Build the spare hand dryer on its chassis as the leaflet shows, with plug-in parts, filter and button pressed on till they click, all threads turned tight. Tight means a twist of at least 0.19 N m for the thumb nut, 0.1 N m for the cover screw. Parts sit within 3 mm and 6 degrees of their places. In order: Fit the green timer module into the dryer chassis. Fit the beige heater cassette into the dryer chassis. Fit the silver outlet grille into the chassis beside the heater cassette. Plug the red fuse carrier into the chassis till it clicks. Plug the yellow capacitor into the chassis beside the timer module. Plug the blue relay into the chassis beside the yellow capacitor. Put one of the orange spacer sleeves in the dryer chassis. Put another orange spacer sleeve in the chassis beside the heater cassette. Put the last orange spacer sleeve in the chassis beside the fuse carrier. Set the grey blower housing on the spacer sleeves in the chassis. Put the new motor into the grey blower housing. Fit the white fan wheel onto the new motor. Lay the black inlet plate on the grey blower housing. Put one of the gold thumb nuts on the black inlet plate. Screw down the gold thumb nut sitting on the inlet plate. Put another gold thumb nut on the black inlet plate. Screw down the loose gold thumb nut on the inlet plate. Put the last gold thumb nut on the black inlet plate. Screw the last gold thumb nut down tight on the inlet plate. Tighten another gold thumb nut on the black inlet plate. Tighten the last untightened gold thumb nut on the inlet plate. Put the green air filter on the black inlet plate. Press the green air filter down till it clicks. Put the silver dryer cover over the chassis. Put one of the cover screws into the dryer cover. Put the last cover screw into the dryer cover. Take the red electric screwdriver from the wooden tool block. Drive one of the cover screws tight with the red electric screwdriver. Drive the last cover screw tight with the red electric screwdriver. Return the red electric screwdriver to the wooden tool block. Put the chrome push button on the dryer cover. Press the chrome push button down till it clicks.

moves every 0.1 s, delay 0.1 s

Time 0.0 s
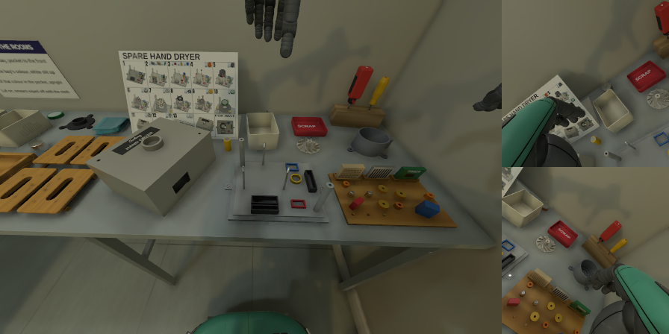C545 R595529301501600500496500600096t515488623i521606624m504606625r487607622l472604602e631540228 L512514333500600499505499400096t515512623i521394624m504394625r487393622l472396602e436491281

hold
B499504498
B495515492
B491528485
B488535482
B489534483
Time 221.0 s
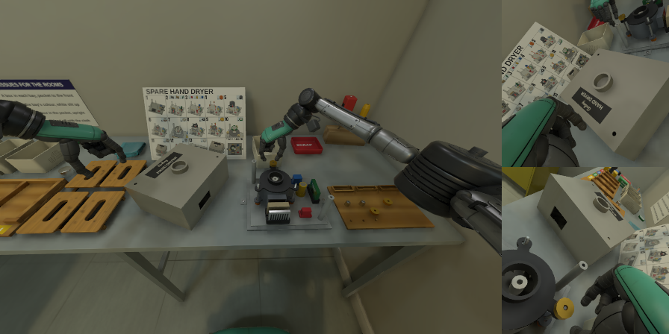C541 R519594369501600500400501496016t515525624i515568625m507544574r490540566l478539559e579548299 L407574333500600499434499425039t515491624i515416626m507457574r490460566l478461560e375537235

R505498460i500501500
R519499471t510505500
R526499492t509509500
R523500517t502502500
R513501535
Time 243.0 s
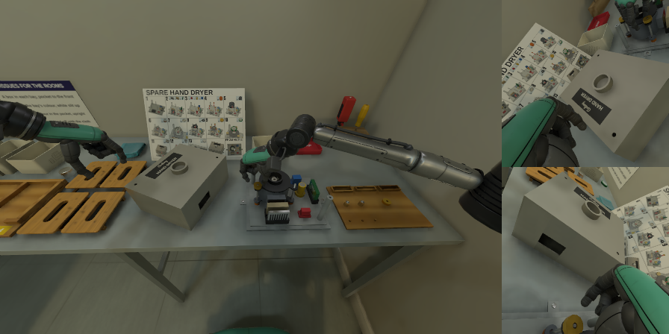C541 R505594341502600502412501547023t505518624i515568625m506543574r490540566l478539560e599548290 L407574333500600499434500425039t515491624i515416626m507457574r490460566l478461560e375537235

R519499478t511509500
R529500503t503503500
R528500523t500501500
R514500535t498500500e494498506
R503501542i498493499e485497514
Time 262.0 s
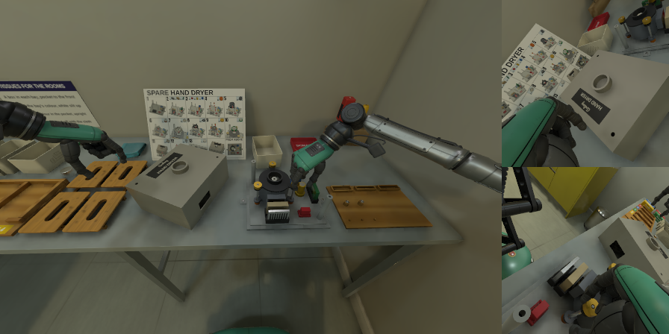C541 R541594341500600500405500469020t516526625i518578627m507544574r490540566l479540559e608548283 L407574333500600499434500425039t515491624i515416626m507457574r490460566l478461560e375537236

R473502502i499490498
R480500477i500497499
R497499463i499505501
R514498463
R525499477t510505500
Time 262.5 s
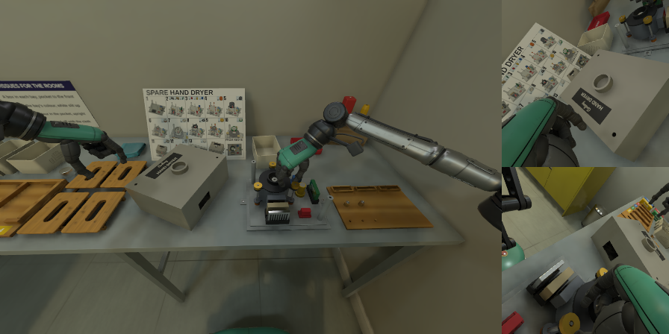C541 R532594340501600503405502470020t506520624i515567625m507544574r490540566l479540559e606549284 L407574333500600499434500425039t515491624i515416626m507457574r490460566l478461560e375537235

R528500498t509510499
R519500522t502503500e495497507
R504501536e480498522
R485500534t498499500e473500526
R474500530e474500523
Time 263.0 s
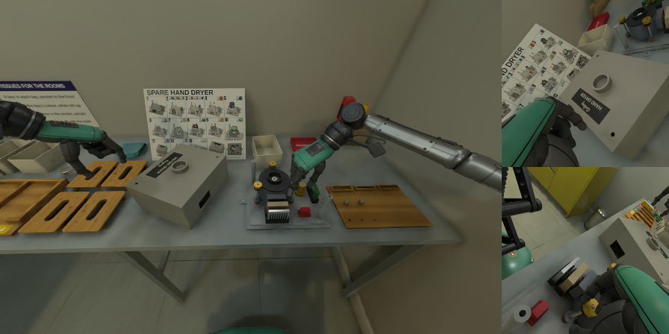C541 R541593343500600501405500469022t516526625i518581627m507544574r490540566l479540559e605548286 L407574333500600500434500425039t515491624i515416626m507457574r490460566l478461560e375537236

R473502503i499489498
R481500477i500497499
R497498463i499505501
R514499463i499504501
R525499477t510505500
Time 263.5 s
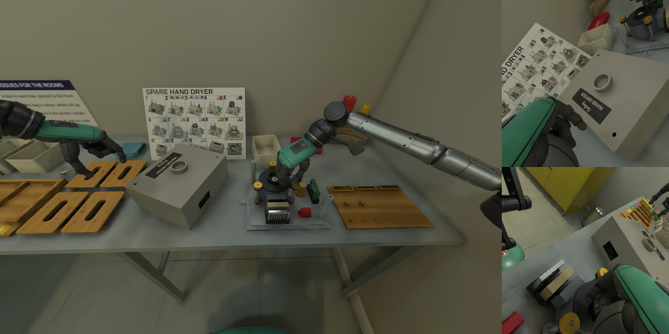C541 R533593340501600503405502470020t506520624i515567625m507544574r490540566l479540559e606548284 L407574333500600499434500425039t515491624i515416626m507457574r490460566l478461560e375537235

R528499498t509509500i500501500
R518500522t502503500e494497507
R503501537t499500500
R485500534
R475500528i498490499
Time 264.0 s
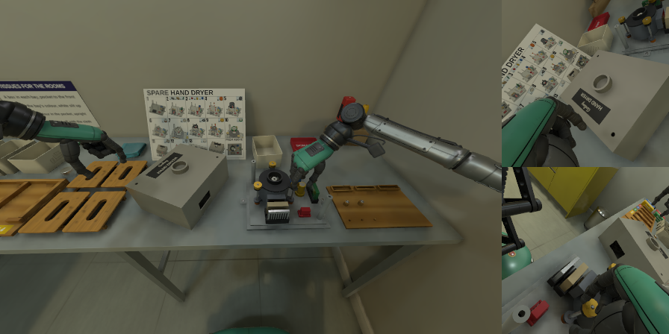C541 R541594341500600500405500469020t516526624i518578627m507544574r490540566l479540559e608548283 L407574333500600500434500425039t515491624i515416626m507457574r490460566l478461560e375537236

R474501502i499490499
R481500477i499498500
R497499463
R514498463e528496475
R525499477t510506500e523494478
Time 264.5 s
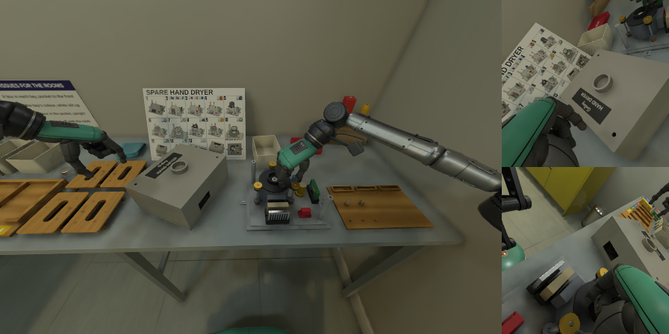C541 R534594338501600503405502470024t505517624i515568626m507544574r490540566l479540559e609548281 L407574333500600499434500425039t515491624i515416626m507457574r490460566l478461560e375537235

R528499498t509510500i500501500
R519500523t502503500
R503502536t499500500
R485501529
R478501521t499499500i498490499
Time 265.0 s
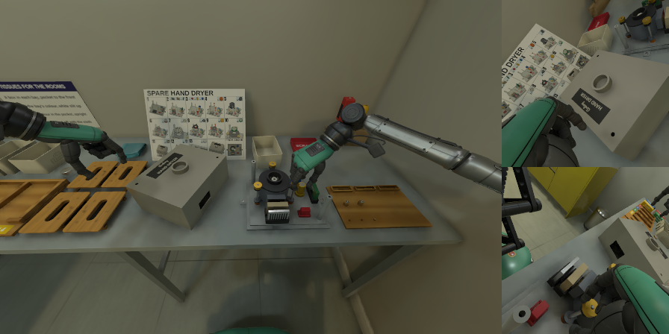C541 R541594341500600500405500469020t516526624i518578627m507544574r490540566l479540559e608549283 L407574333500600499434500425039t515491624i515416626m507457574r490460566l478461560e375537236

R483501508i500489498
Ri500497499
hold
Ri500502501
hold
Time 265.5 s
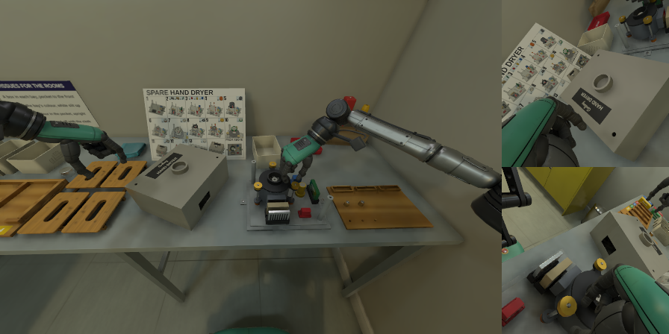C541 R535594346501600502405501470016t515525624i515567625m507543574r490540566l479540559e603549287 L407574333500600499434500425039t515491624i515416626m507457574r490460566l478461560e375537236

Ri500501500
hold
R500500500
hold
hold
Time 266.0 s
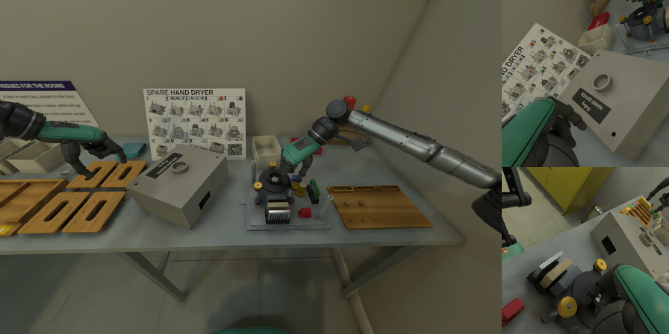C541 R535594346501600502405501470016t515525624i515569625m507543574r490540566l479540559e603549287 L407574333500600499434500425039t515491624i515416626m507457574r490460566l478461560e375537235

hold
R491500491
R485500482e505498497
R497499472e516497487
R513499467e525497477
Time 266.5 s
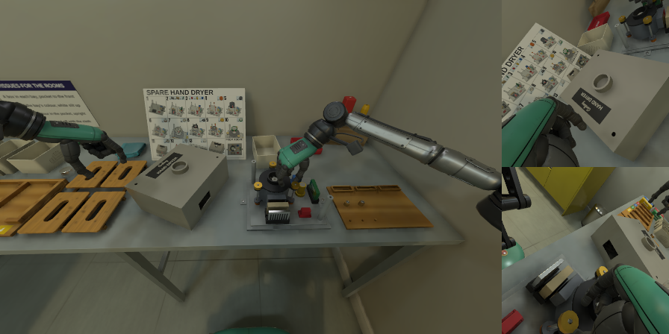C541 R532594341501600502405502470021t510521625i515569625m507544574r490540566l479540559e604549286 L407574333500600499434500425039t515491624i515416626m507457574r490460566l478461560e375537235

R525500477t510507500
R528499498t509511499
R519500523t502503499
R503501536
R485501529t498498500
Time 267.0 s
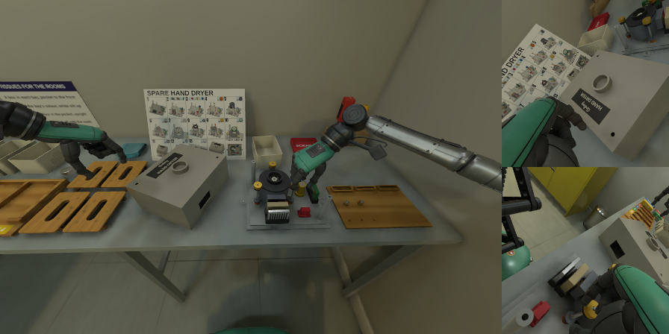C541 R541594341500600500405500469019t516526624i518577626m507543574r490540566l479540559e608549283 L407574333500600499434500425039t515491624i515416626m507457574r490460566l478461560e375537236

R478500521i497491499
R484501508i499490499
R494499501i500498500
hold
R500499498
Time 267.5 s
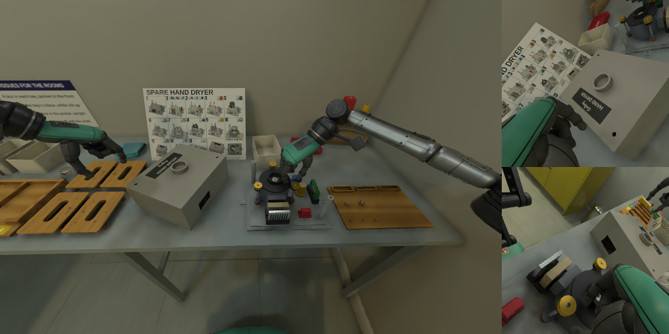C541 R535594346501600501405501470016t515525624i515568625m507543574r490540566l479540559e603549287 L407574333500600499434500425039t515491624i515416626m507457574r490460566l478461560e375537235

hold
hold
R500494499
R501488497e503492500
R501485497
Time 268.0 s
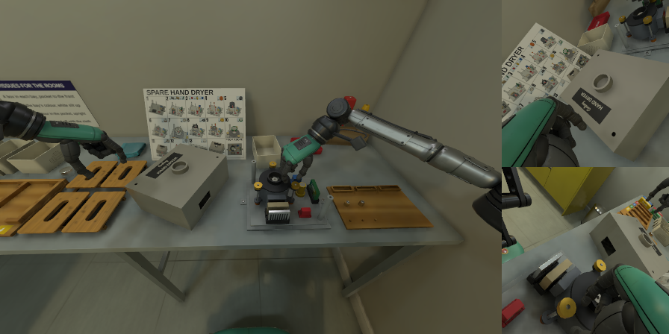C541 R535592345501600502405501470016t515525624i515569625m507543574r490540566l479540559e603549287 L407574333500600499434500425039t515491624i515416626m507457574r490460566l478461560e375537235

R501487498
R500491498
R500497499
hold
hold
Rt500499500i500502500m500500501
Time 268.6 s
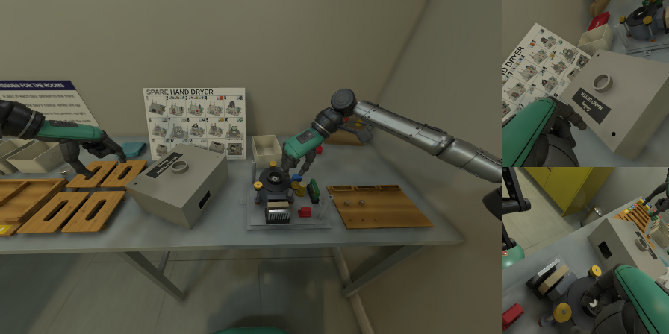C541 R535588344501600502405501470016t515525624i515569625m507543574r490540566l479540559e604546286 L407574333500600499434500425039t515491624i515416626m507457574r490460566l478461560e375537235

Rt500492502i501511502m499501512
Rt500479502i503523502m498512533
Rt500469500i506529500m497537547
Rt501472497i506525497m500555537
Ri505515497m502546519
Rt500492498m502530502
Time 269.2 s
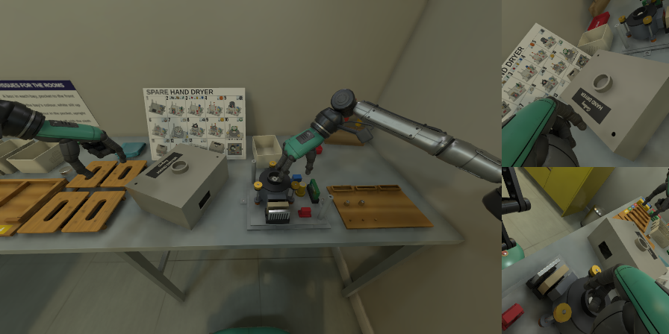C541 R535588344501600502405501470087t515492624i522602625m504587625r490540566l479540559e604546286 L407574333500600499434500425039t515491624i515416626m507457574r490460566l478461560e375537235

Rm501513499
hold
hold
R501500498500494500500t500506502i501494501m500494500
R502500495500486500500t500511502i501489501m500488500
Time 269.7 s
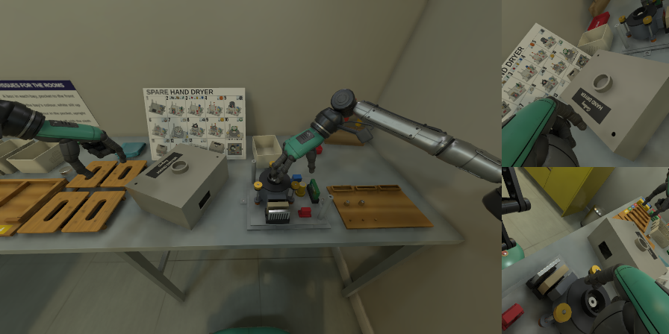C541 R535588344501600502405501470096t515487623i523604625m506606625r490540566l479540559e604546286 L407574333500600499434500425039t515491624i515416626m507457574r490460566l478461560e375537235

R502501493499479500500t500511501i500490500m500488500
R503502492499475500500t500511500m500488500
R502502492500477500500t500509500i500494499m500488500
R502501494500483500500t500511500i500490500m500488500
R501500497500491499500t500511500i500489500m500488500
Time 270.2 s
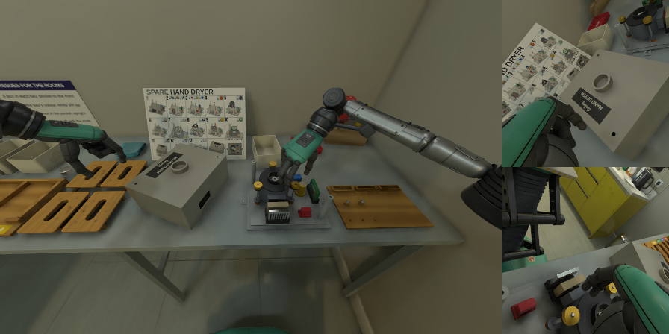C541 R537588341500600501423501436069t515504625i524589626m506587625r490540566l479540559e598547290 L407574333500600499434500425039t515491624i515416626m507457574r490460566l478461560e375537235

Rt500510500i500489500m500490500
Rt500509500i500496500m500495500
Rt500502500i500495500m500497500
Rt500502500i500496500
Ri500498500
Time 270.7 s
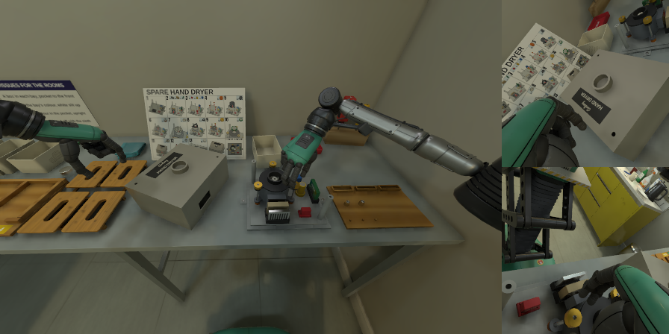C541 R537588340501600501427501432045t515516625i523577626m506575625r490540566l479540559e597547291 L407574333500600499434500425039t515491624i515416626m507457574r490460566l478461560e375537235

R501499499t500507499i500496499m500496499r500500499
Rt500501500i500499500m500499500r500501500
Rt500501500
Rr500500501
Rm500501500
hold
R500503500t500503500i500498500m500499500
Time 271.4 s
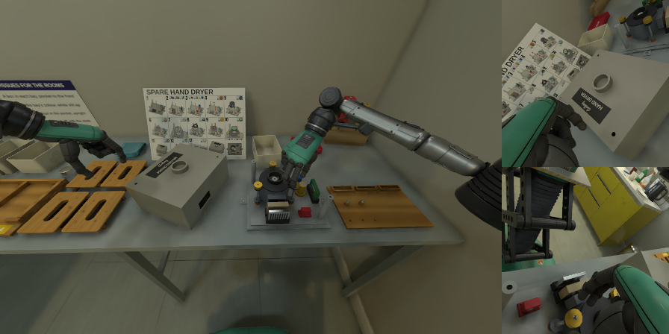C541 R537588340501600501426501432040t515519625i524574626m506574625r490540566l479540559e598547291 L407574333500600499434500425039t515491624i515416626m507457574r490460566l478461560e375537235

R500509500t501509499i500495499m500496499r500500498l500500499
R500513500t500503500i500498500m500499500r500500499l500499501e500502499
R500512500t500499500e500501499
R500507500500500501500i500502500r500500501
hold
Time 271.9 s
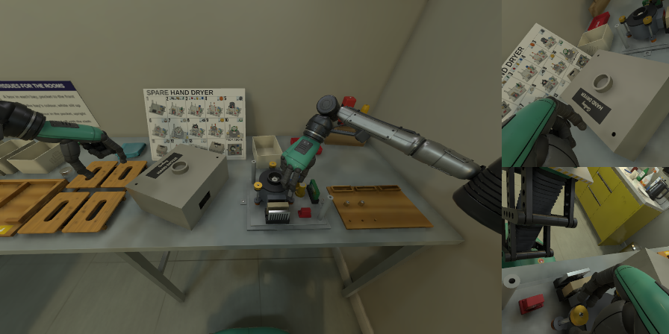C541 R537593340501600501426501432034t515523624i524572626m506573625r490540565l479539560e598548291 L407574333500600499434500425039t515491624i515416626m507457574r490460566l478461560e375537235

hold
hold
Rt500506500i500496500m500495500
R500500500
Ri500496500m500495500
Rt500505500i500496500m500495500
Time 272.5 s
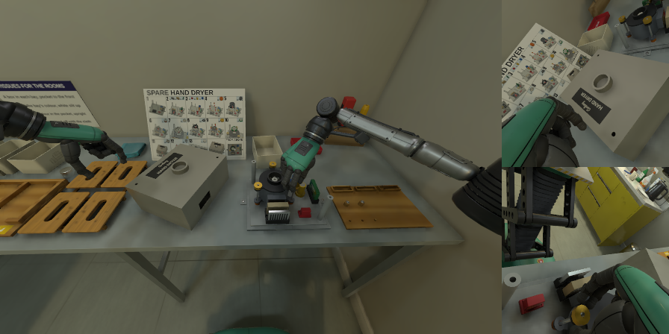C541 R537594340500600501427501432027t515527624i524569625m506568625r490540566l479539560e598549291 L407574333500600499434500425039t515491624i515416626m507457574r490460566l478461560e375537236

Rt500504500i500496500m500495500
Rt500504500i500496500m500495500
Rt500499500i500495500m500495500
Rm501500500
Rt500503499i500500499m500499499
Rt501516495i499496498m500494497r500500499l500501498
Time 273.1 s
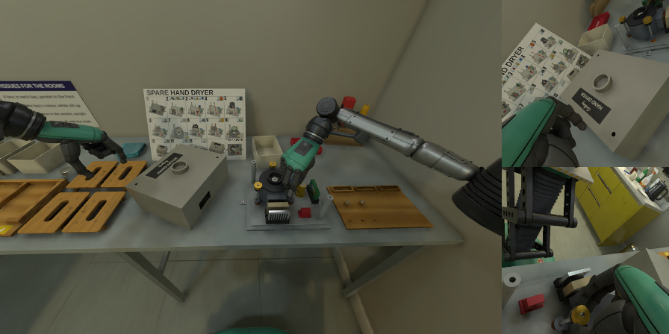C541 R537594340500600501427501432021t515528625i524563625m506564626r490540566l479539560e598549291 L407574333500600499434500425039t515491624i515416626m507457574r490460566l478461560e375537236

Rt502527491i498490497m499488495r500500497l501500497
Rl501500497
Ri499489497m499488495r500500497l501501497
Rt502523492m500488495r500500497l501500497
Rr500500497l500500498
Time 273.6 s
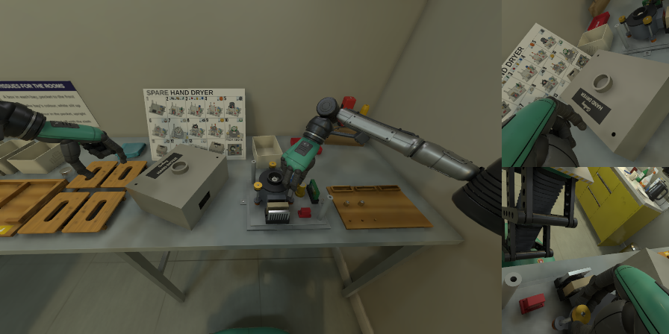C541 R537594340500600501426501432017t516531624i524562625m506563625r490540562l479540556e598549291 L407574333500600499434500425039t515491624i515416626m507457574r490460566l478461560e375537236

Rr500500497l500500498
hold
R500499499500505500500r500501497l500501498
R500499499500514500500
R500499499500521500500
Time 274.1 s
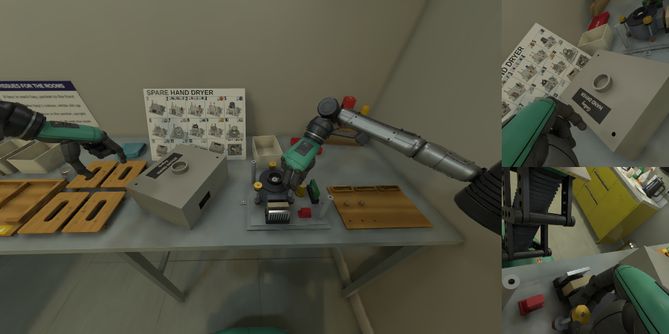C541 R537594340500600501423501436017t516531624i524562625m506563625r490540558l479540553e598549290 L407574333500600499434500425039t515491624i515416626m507457574r490460566l478461560e375537235

R500499499500523500500i498491497r499501499l500501499
R499499500500523500500t503525491i498491497m499487495l500501499
R499499500500523500500t504523492i498492497m499487495r500501499l500501499
R499499500500523500500t505527490i498490497m499486494r500501499l500501499e516496486
R499499500500523500500t506530488i498489496m499484493
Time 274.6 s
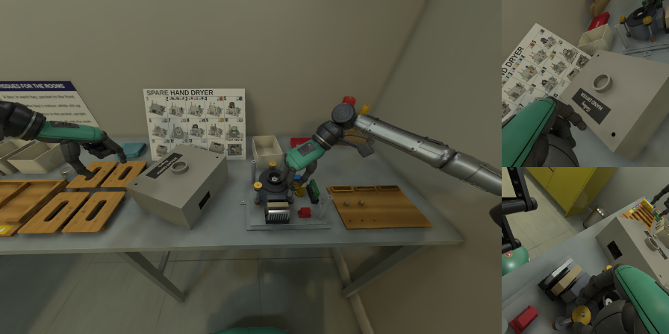C541 R537594340501600501404501474016t514531624i524561625m506563625r490542557l478541552e607549283 L407574333500600499434500425039t515491624i515416626m507457574r490460566l478461560e375537236

R499499500500523501500t506533486i498487495m499483492r500501499
R499499500500523501500r500501499
R499499500500520500500
R499498500500514500500t508533485
R499498501500509500500
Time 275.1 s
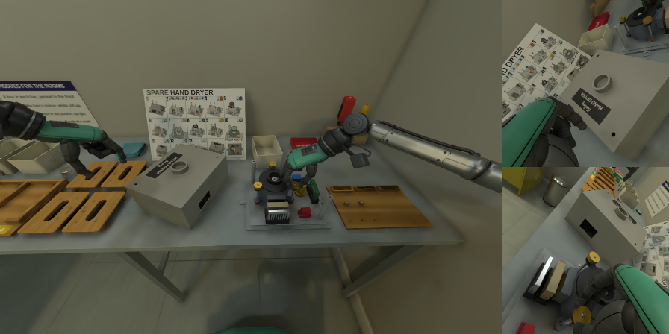C541 R537594340501600500401501512015t512531624i524559624m507563625r490543556l478542551e614548276 L407574333500600499434500425039t515491624i515416626m507457574r490460566l478461560e375537236

R499499501500508500500
R499499500500507500500
R499498500500507500500
R499499501500508500500t509533485m498482491
R499499501500508500500
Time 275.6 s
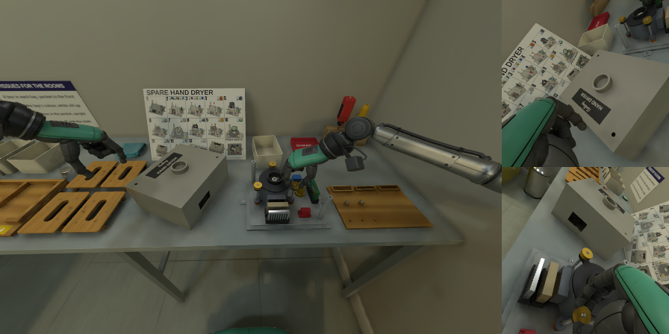C541 R537594340501600500404501526015t513531624i524559624m507563625r490543556l478542551e616547274 L407574333500600499434500425039t515491624i515416626m507457574r490460566l478461560e375537236

R499498500500508500500
R499498500500508500500
R499498500500507500500e502495498
R499498500500507500500
R498498500500511500500
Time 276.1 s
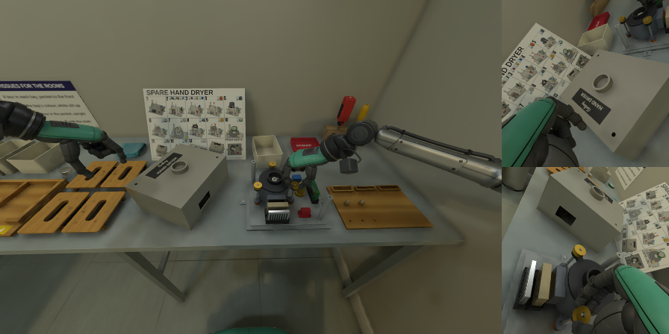C541 R537594340500600500408500540014t515532624i525560624m505562625r490543556l478542551e617546272 L407574333500600499434500425039t515491624i515416626m507457574r490460566l478461560e375537235

R498498500500517499500
R498498500500522499500
R498499500500523500500
R498499500500523500500
R498499500500523500500
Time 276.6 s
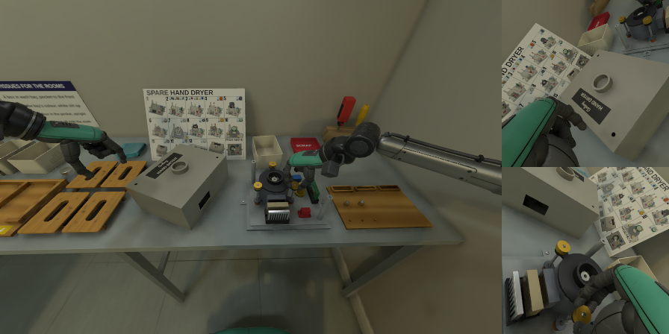C541 R537594340501600500430500571014t512532624i525559624m505562625r490543556l478542551e619545270 L407574333500600499434500425039t515491624i515416626m507457574r490460566l478461560e375537236

R498499500499523500500
R499499501499524499500t512532485i496489495
R499499501500521499500
R499499501500514499500t514532486
R500499501500510500500e497497505
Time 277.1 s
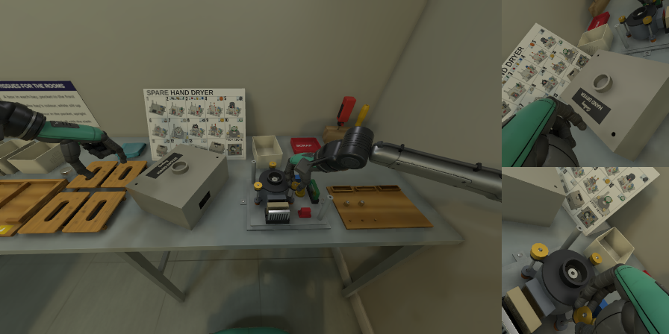C541 R536594340500600500460500592014t510532624i524559624m505563625r490543556l478542551e618546271 L407574333500600499434500425039t515491624i515416626m507457574r490460566l478461560e375537236

R500500500500499500500t515533485
hold
hold
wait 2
Rt512528488i498490496m501485493
R500501500t505512497i499496499m501493498
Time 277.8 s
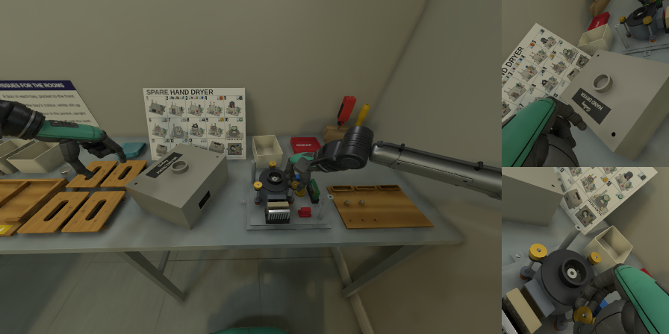C541 R536594340500600500458500591015t513532624i524559624m505563625r490543556l478542551e618544271 L407574333500600499434500425039t515491624i515416626m507457574r490460566l478461560e375537235

Rt499500500i500501500m499500500
Rt500499500m499501500
Rt501499500i500502500m500501500
R500500500t501498500i500502500m500502500
R501495500t501496500i500505500m500504500r500500501
R501489500501500499500t502489500i500513501m501511500r500499502l500500503
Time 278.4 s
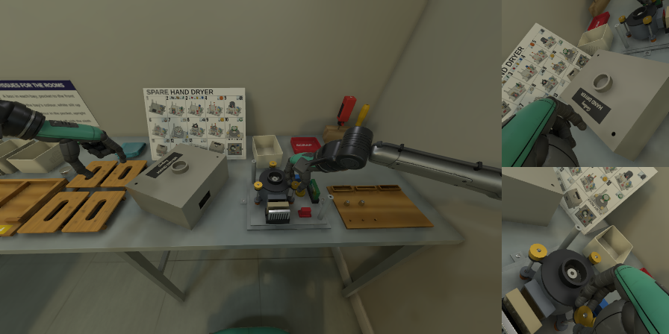C541 R536594340500600500459500591020t512529624i524562624m504566625r490543556l478542551e618544271 L407574333500600499434500425039t515491624i515416626m507457574r490460566l478461560e375537235

R501487500t502490500i500513501r500498506l501498505
R500488500501500499500t502494500i500508501m502505500r500499504l501498506
R501493500i500501500m501500500l500499503
R500497500r500498503l500500502
Ri500499500r500498504l500500502
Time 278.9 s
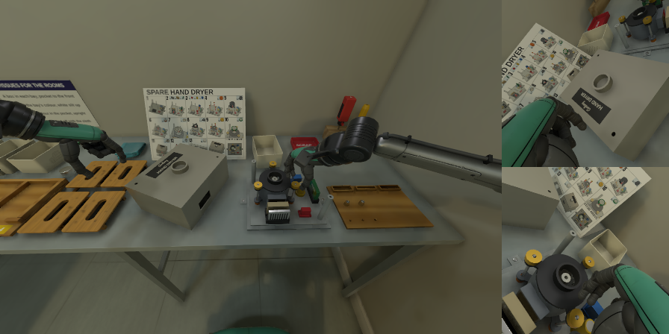C541 R537589340502600501459500591041t514519624i524575625m506575625r490541561l478540557e618543271 L407574333500600499434500425039t515491624i515416626m507457574r490460566l478461560e375537235

hold
R500501500t501503500i500498500m500497500r500501503l501499502
R501506500t501505500i500495500m500495500
R501511501i500495500m500495500
R501511501t500504500i500495500m500495500
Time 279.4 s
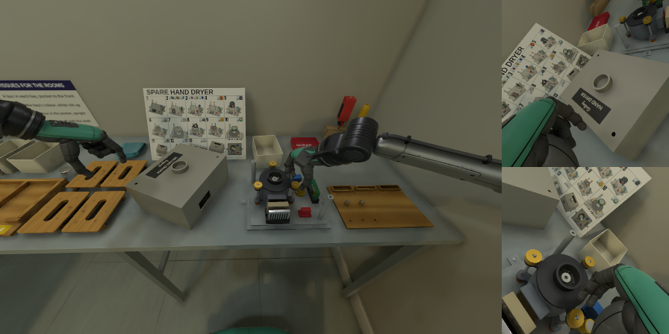C541 R537590340502600501459500591036t515521624i524572625m506572625r490540566l479539559e618543271 L407574333500600499434500425039t515491624i515416626m507457574r490460566l478461560e375537235

R501509500t500504500i500495500m500495500
R500505500t500504500i500495500m500495500
R500502500t500504500i500495500m500495500
Rt500504500i500495500m500495500
Rt500504500i500495500m500495500
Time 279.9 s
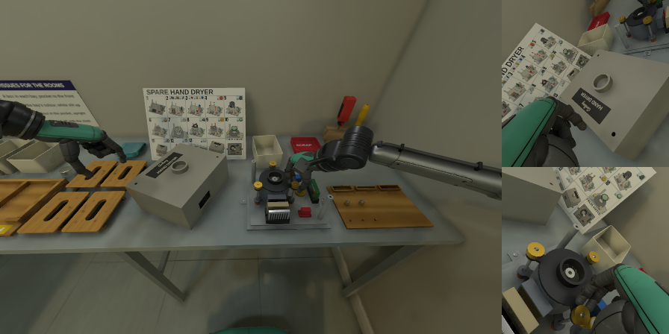C541 R537594340502600501459500591021t515527624i524564626m506564626r490540566l479539559e618545271 L407574333500600499434500425039t515491624i515416626m507457574r490460566l478461560e375537235

Rt500501500i499499500m500499500
Rt501513497i498494498m500494497r500500499l500500499
Rt502525491i498488495m500489494r500500497l500500497
Rt504533486i498483493m499484492
Rr500500497
Ri497482493m499484492r500500497l501501498
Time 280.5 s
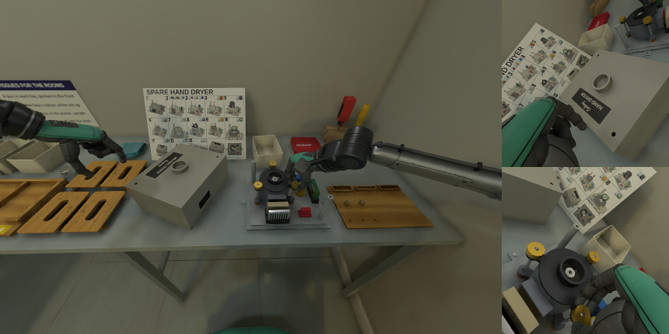C541 R537594340502600501459500591016t515531624i525562625m505561625r490540563l479539557e618545271 L407574333500600499434500425039t515491624i515416626m507457574r490460566l478461560e375537235

Rl501501498
Rr500500497l501501498
Ri495484494r500500497l500500498
hold
R501499501500501500500t505531486r499501497l500500498
R501499501500507500500
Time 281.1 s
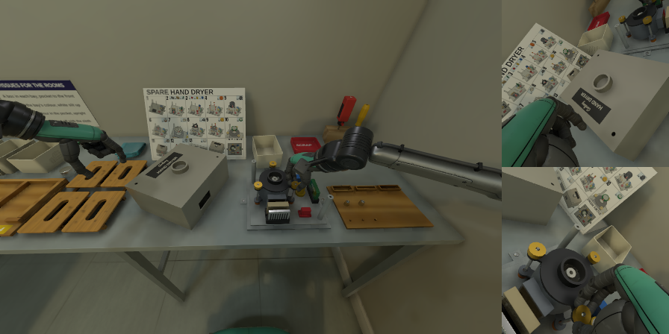C541 R537594340502600501459500591015t514531624i524561625m504561625r491540559l479540553e618545271 L407574333500600499434500425039t515491624i515416626m507457574r490460566l478461560e375537236

R501499501500514500500
R501499501500517499500t507531486m501483492r500501499l500501499
R501499501500517499500
R502499501500517500500
R502499501500517500500t510532486r500502499
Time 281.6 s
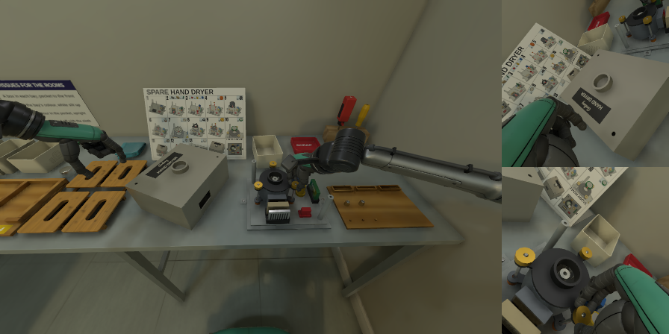C541 R537594340502600501482500598015t510531624i524560625m505562625r490541557l478541552e616546274 L407574333501600499434500425039t515491624i515416626m507457574r490460566l478461560e375537235

R501499500499517499500
R501500500499518499500t512532486
R501500500500518499500
R501499500500516500500t514533486
R500499500500512500500
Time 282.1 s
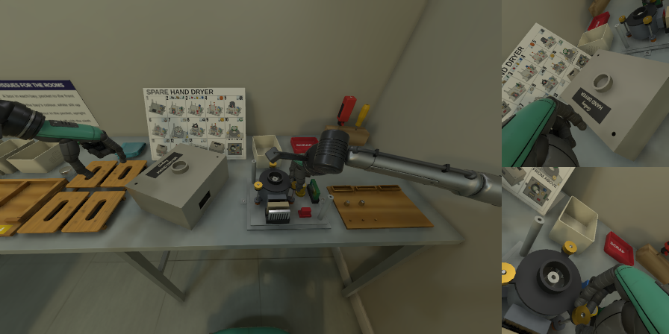C541 R537594340502600500512499599015t510531624i524560625m505561625r490543556l478541551e611548280 L407574333500600499434500425039t515491624i515416626m507457574r490460566l478461560e375537235

R501500501499509499500
R501500500499507499500
R501500500500506500500
R501500500500505500500
R501500500500505500500
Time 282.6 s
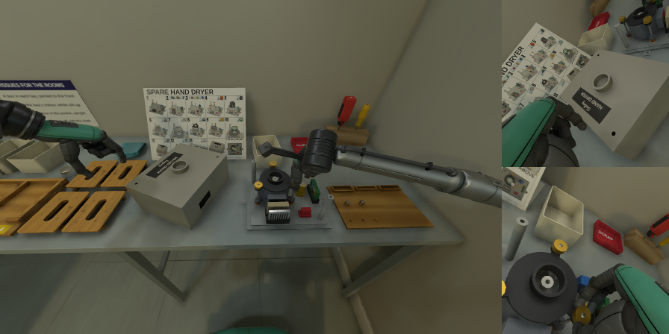C541 R537594340502600500526500596014t514531624i524560625m505561625r490543556l478541551e608549282 L407574333501600499434500425039t515491624i515416626m507457574r490460566l478461560e375537235

R502500500500504500500
hold
Rt511533485
hold
Rt509525490i497488495m500488494
Rt503509498i499496499m500496499
R502501500t500499500i500501500m500501500
Rt500499500m500501500
